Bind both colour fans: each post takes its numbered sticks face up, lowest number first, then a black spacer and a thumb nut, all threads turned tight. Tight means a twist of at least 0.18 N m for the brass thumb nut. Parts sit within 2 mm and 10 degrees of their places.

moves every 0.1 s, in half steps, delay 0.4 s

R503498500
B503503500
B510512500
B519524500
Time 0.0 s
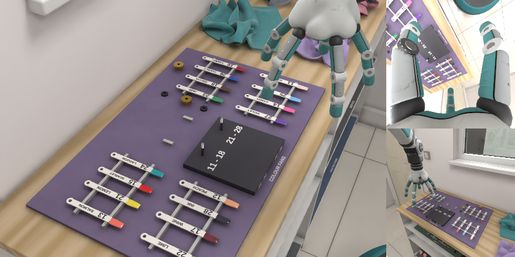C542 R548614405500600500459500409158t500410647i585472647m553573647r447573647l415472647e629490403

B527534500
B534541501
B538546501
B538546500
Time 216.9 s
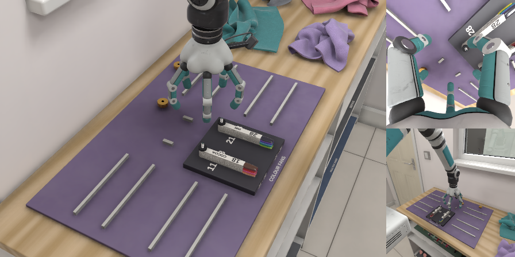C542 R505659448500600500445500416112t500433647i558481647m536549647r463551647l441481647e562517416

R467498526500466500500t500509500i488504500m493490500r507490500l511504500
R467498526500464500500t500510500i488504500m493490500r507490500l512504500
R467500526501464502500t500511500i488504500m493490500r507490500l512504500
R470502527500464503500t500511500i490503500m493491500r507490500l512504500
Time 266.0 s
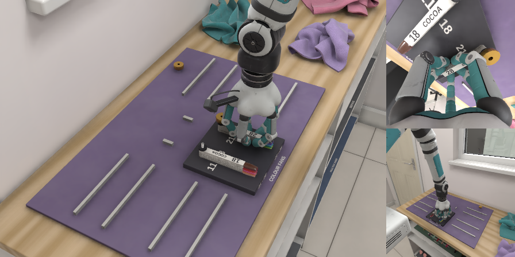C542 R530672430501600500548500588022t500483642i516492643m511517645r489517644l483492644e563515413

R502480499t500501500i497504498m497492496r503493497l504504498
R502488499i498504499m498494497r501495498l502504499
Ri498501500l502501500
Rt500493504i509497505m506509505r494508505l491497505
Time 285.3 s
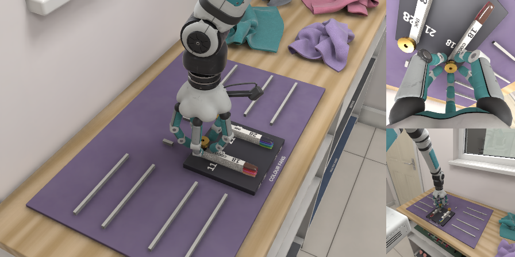C542 R504666420500600500429500429037t500474647i525492646m515522646r485522646l475492647e556517403

R501498502498394501500
R501498502498394501500
R504498502500392500500
R503498500501412502500
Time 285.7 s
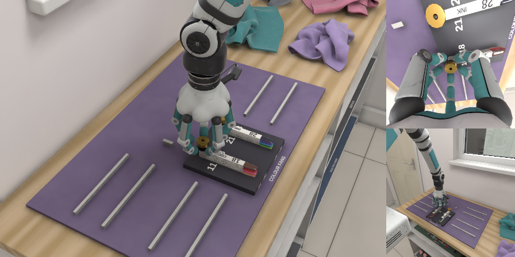C542 R504666420500600500500500400037t500474647i525492646m515522646r485522646l475492647e556517403

R503498500501454502500
hold
hold
Rt500502500m500499500r500499500l501500500
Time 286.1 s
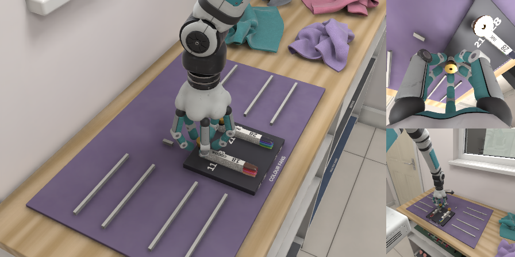C542 R504666420501600500571499429037t500474647i525492646m516522646r485522646l475492647e556517403

Rt500505500i496501500m498496500r502497500l505501500
Rt500505500
Rt500505500m497496500r503497500l505502500
Rt500505500i496501500m497496500r503496500l505502500
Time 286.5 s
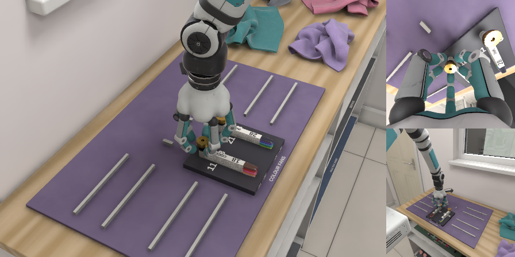C542 R504666420500600500584500445037t500474647i525492646m516522646r485522646l475492647e556517403

Rt500505500i496501500m497496500l505502500
R501498502500514500500i496501500m497496500r503496500l503501500
R503498500500536500500t500500499i496501500m499500500r500499500l500500499
R503500500498566501500t500503499i499500500m498498499r501498499l504501499
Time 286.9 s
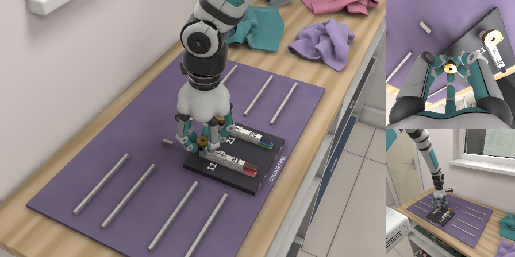C542 R504666420500600500583500445027t500480647i521493646m513518646r487519646l480493647e556517403

R503500500498592501500t500509495i491503495m493491494r505491494l512504494
R503500500500604500500t500515492i483506489m488484489r510484489l520506489
R503500500500606500500t500518490i479508486m485481485r513481486l524507485
R503498500500606500500r512481487l523507486
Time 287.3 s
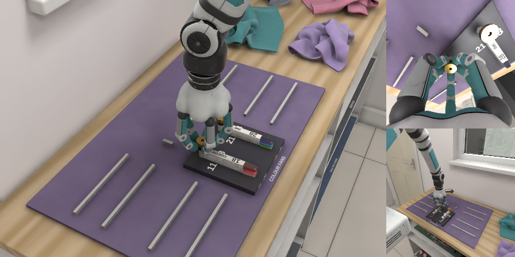C542 R504666420500600500566500425024t500481647i518494647m512516647r488517647l481494647e556517403

R503498500500608500500l522507486
R500498500500608500500t500516491
R500496500500606500500
R501496502500606500500
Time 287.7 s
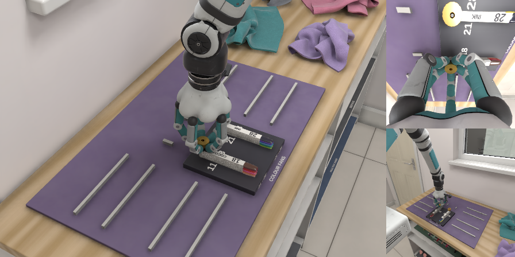C542 R504666421500600500505500400020t500483646i517494646m511515646r490516646l483494647e556517403

R501498502498608501500
R501498502498608501500
R500496500500606500500
R500498500500606500500i481509487m487481486r511481488l521508486
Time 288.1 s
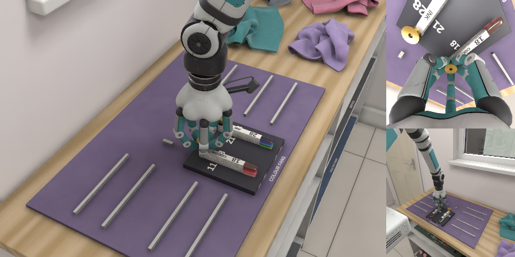C542 R505666420500600500433500426020t500483646i517494646m511515646r490516646l483494646e556517403

R501498502501608502500
R500496503501608502500
R500498503500606500500
R500498503498606501500
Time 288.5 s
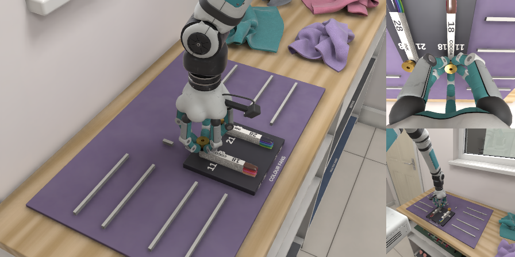C542 R505666420500600500400500495020t500483646i517494646m511515646r490516646l483494646e556517403

R500496503498608501500
R500496503501608502500
R501498504501606502500
R502498503500606500500
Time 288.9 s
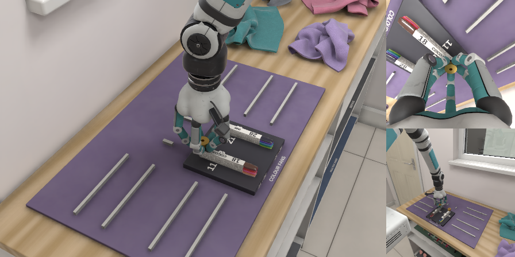C542 R504667420501600500426500567020t500483646i517494646m511515646r490516646l483494646e556517403

R502498503500608500500
R502498503500608500500
R502498503501606502500
R502498503501606502500
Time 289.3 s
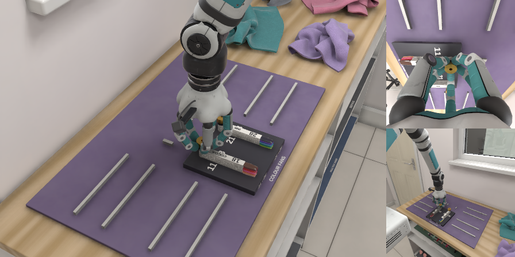C542 R504667420500600500495500600020t500483647i517494646m511515646r490516646l483494646e556517403

R502496503500608500500
R502498503500608500500i481510487m487480486r510481487
R502498503500606500500
R504496502500586500500
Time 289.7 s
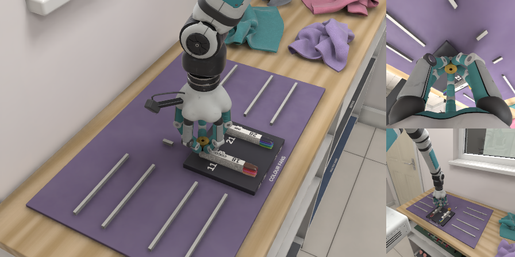C542 R504667420500600500567500574020t500483646i517494645m511515646r490516646l483494646e556518403

R504498502500546500500
hold
R504496502500502500500
hold
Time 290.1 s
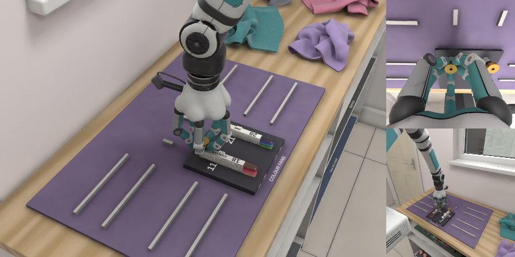C542 R504667420500600499600500501020t500483646i517494645m511515646r489515646l483494646e556518403

hold
Rt500508496i490505494m494489494r506490494l511505494
Rt500499500i499500500m500499500r500499500l501500500
Ri501500500m500501500r500501500l499500500
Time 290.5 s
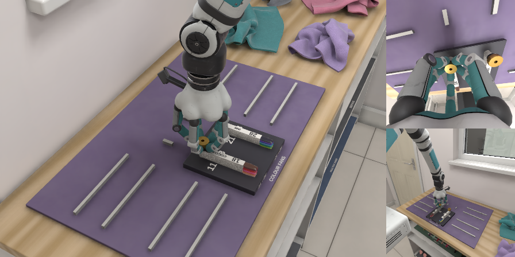C542 R504667420500600499600500494020t500483646i517495645m511515646r489515646l483494646e556518404

R503498500500496500500m500501500
R503500500500484500500t500500499i501500499m500501499r500500499l500500499
R503498500500466500500t500499499m501501499r499501499l500500499
R503498500501434502500t500495499i505499499m503503499r497504499l496499499
R503498500501408502500t500492499i506498500m504505500r496506500l493499499
R503498500500396500500t500494500i506498501m503504501r497504501
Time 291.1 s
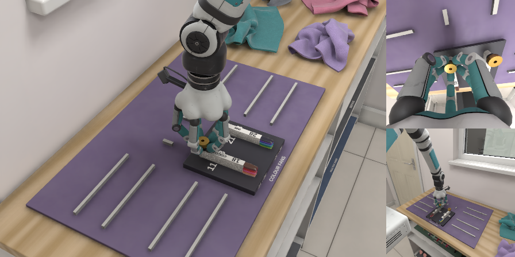C542 R504666420500600499600500496024t500481647i519494646m512517647r488517647l481493647e556518404

R501498502500394500500t500497501i503499502m502502501l497500501
R501498502500394500500t500500501r500500501
R503498500500394500500
R503498500500394500500
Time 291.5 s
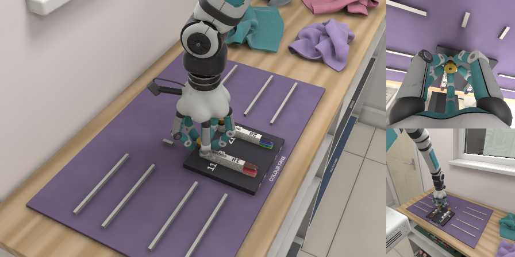C542 R504666420500600500588500547034t500475646i523493645m514520646r485521646l477492646e556517403

R503498500500394500500
R501498502500392500500
R501498502500392500500
R501498502500394500500
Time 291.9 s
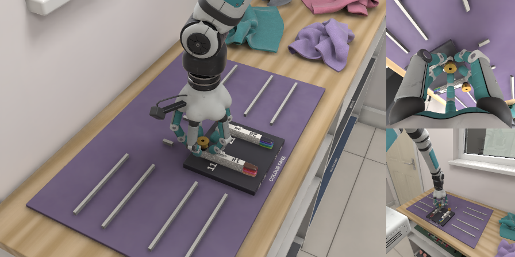C542 R504666420500600500530499595037t500474647i525492647m516521647r484522647l475492647e556517403

R504498502499394498500
R504498502500394500500
R503498500500394500500
R502498499500394500500
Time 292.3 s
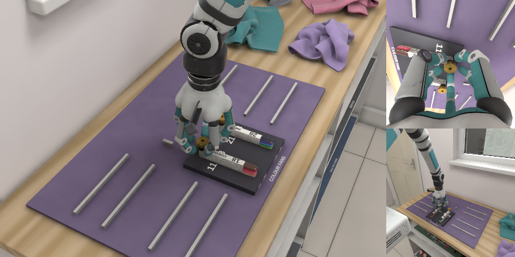C542 R504666420500600501453499588037t500474647i525492647m516521647r484522647l475492647e556517403

R501498502500394500500
R501500502500394500500
R503498500500394500500
R503498500500392500500
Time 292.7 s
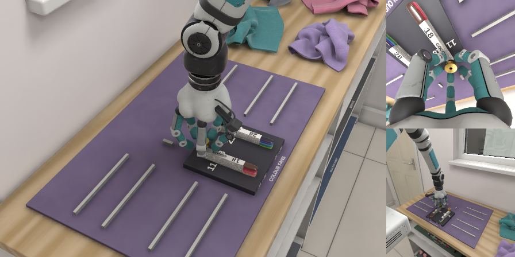C542 R504666420500600500405500530037t500474647i525492647m516521647r484522647l475492647e556517403

R503498500500392500500
R503498500500394500500
R503498500500394500500
R501498502500394500500
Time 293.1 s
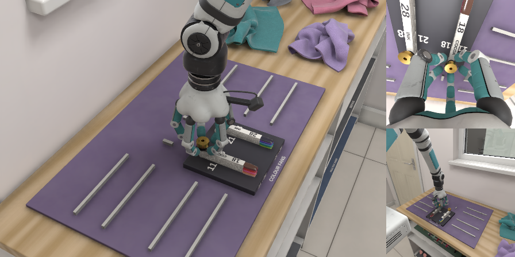C542 R504666420500600500411500454037t500474647i525492647m516521647r484522647l475492647e556517403

R501498502500394500500
R503498500500394500500
R503498500500394500500
R503498500500394500500
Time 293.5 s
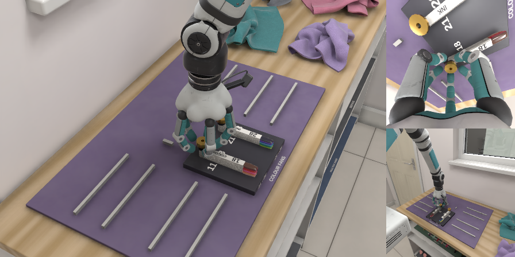C542 R504666420500600500470500405037t500474647i525492647m516521647r484522647l475492647e556517403

R501498502500392500500
R503498500500412500500
R503498500498454501500
hold
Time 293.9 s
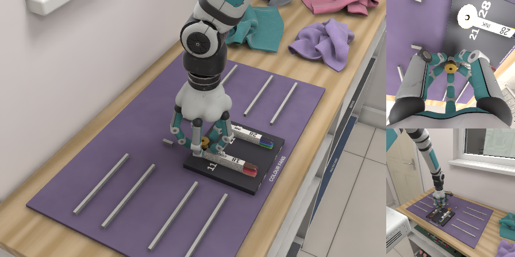C542 R504666420500600500546500411037t500474647i525492647m516521647r484522647l475492647e556517403

R501498502500500500500
hold
hold
Rt500504500i496501500m498497500r502497500l504501500
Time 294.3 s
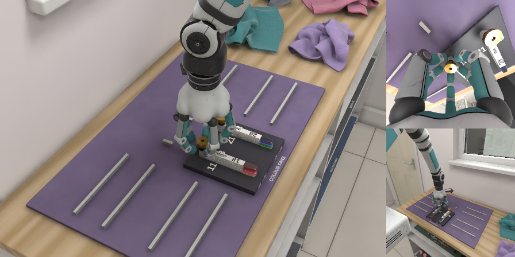C542 R504666420500600499583500444037t500474647i525492647m516521647r485522647l475492647e556517403

Rt500505500i494502500m497496500r503495500l506502500
Rt500506500m497496500r503495500
Rt500506500i494502500m496495500r504495500l506502500
Rt500505500i494502500m496495500r504495500l506502500
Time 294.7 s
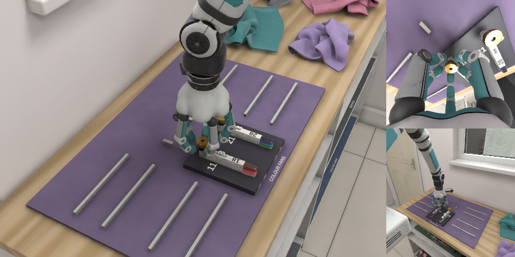C542 R504666420500600500583500444036t500474647i525492647m516521647r485521647l475492647e556518403

R504498502500502500500t500506499i494502499m496495499r502497499l506502499
R504500502500514500500t500504497i493502496m496495496r504494496l506502496
R503500500500534500500t500510494i486505491m491488491r509487491l515505491
R503500500500566500500t500515491i479508486m487482486r514481486l523507485
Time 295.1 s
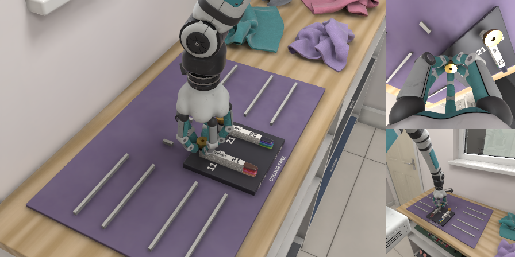C542 R504666420500600500583500444024t500481647i519494648m512517647r488517647l481494648e556518403

R503498500500592500500t500516491i478508485m487481486r514480485l523507485
R503498500500604500500
R503498500500606500500i479509486r513481486l522508486
R503496500500606500500
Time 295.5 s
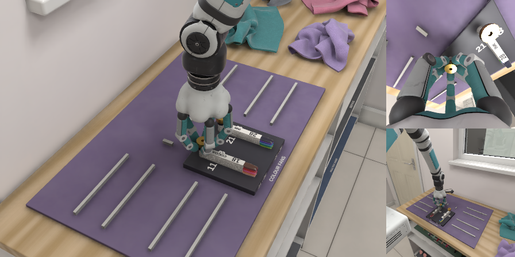C542 R504667420500600500572500430021t500482646i517494647m511515646r489516647l483494647e556518403

R503496500500608500500m487482487
R503496500500608500500
R501496502500606500500
R501498502500606500500
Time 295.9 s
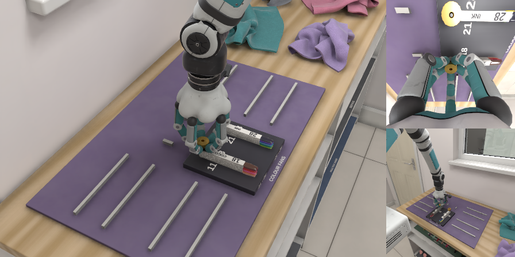C542 R504667420500600500504500400020t500483646i517493646m511515646r489515646l483494647e556518403

R501496502501608502500
R501496502501608502500
R500498500500606500500i479510486r512480486
R501496502500606500500
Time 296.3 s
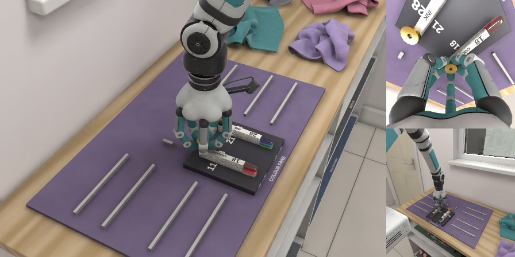C542 R504667420500600500432500426020t500483646i517493646m511515646r490515646l483494647e556518403

R501496502500608500500
R501498502500608500500
R501496502500606500500
R501496502501606502500
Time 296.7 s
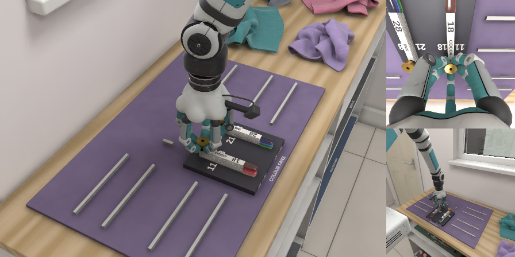C542 R505667420500600500400500496020t500483646i517494646m511515646r489515646l483494647e556518403

R501498502501608502500
R501496502500608503500
R501496504498606501500
R501498504500606500500
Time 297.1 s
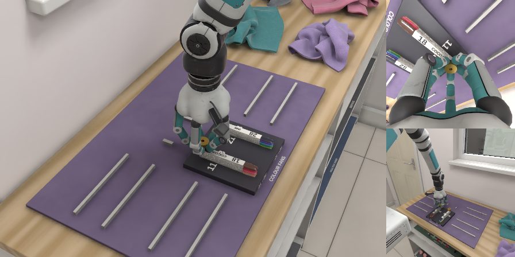C542 R504667420501600500426500568020t500483646i517494646m511515646r489515646l483494647e556518403

R502496503500606500500
R502496503500608500500i480511486m488482487r512480486l521510485
R502498503500608500500
R502496503500606500500
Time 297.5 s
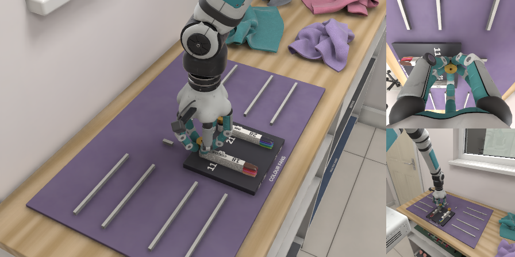C542 R504667420500600500496500600020t500483646i517494646m511515646r489515646l483494647e556518403

R502496503500606500500
R504496502500608500500
R504496502500608500500
R504496502502586499500
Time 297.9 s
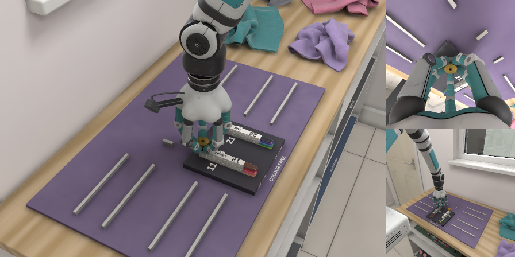C542 R504667420500600500568500573020t500483646i517494646m511515646r489515646l483494647e556518403

R504496502502546499500
hold
hold
hold
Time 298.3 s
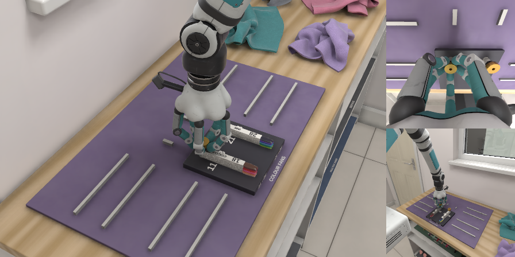C542 R504667420500600499600500505020t500483646i517494646m510515646r488515646l483494647e556518404

Rt500511494i484507490m492485491r510485490l517508490
Rt500504498i494503497m497495497r503495497l506503497
Rt500499500i501500500m500501500r499500500l499500500
R503498500500496500500
R503498500500484500500t500499500m501500500r500500499
R503498500500466500500i501500499m501500499r500500499l500500499
R503498500500434500500t500497499i503499499m502502499r499502499l498500499
R503498500500408500500t500493499i506498499m504505499r497506499l494499499
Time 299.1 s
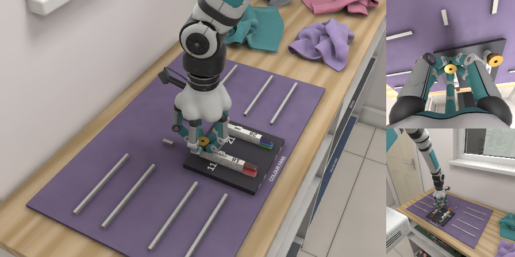C542 R504667420501600500600499493023t500482646i518494647m511516647r487516647l482494647e556518403

R503498500498396501500t500493499i506498500m504505500r498505500
R503498500498394501500t500496501m503503501
R504498502500392500500t500499501r500501501
R501498502500392500500
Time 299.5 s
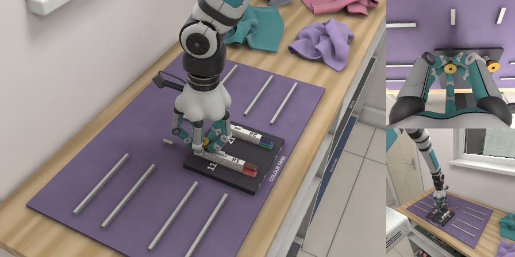C542 R504667420501600500598499519026t500480647i519494646m512517646r486517646l480493647e556518403

R501498502500392500500m500499500
R503498500500394500500
R503498500500394500500
R503498500500392500500
